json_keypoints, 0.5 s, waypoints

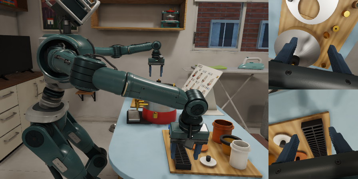R 490 -463 64, 4 29 -96, -99 13 0, 65. L 551 371 190, 0 0 -100, -100 6 0, 66. Base. Camera 267 -1037 428, 9 97 -24, 100 -9 2
{"right": {"points": [485.8, -497.7, 178.8, 532.5, -468.5, 64.0, 448.4, -457.5, 64.0]}, "left": {"points": [550.1, 371.3, 310.3, 507.5, 373.2, 190.1, 593.5, 368.4, 190.5]}, "base": [0.0, 0.0, 0.000]}

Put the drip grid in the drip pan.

{"right": {"points": [486.9, -495.2, 153.7, 533.5, -466.2, 38.9, 449.4, -455.2, 38.9]}, "left": {"points": [550.2, 371.2, 310.2, 507.6, 373.1, 190.1, 593.6, 368.3, 190.4]}, "base": [-0.1, 0.0, 0.000]}
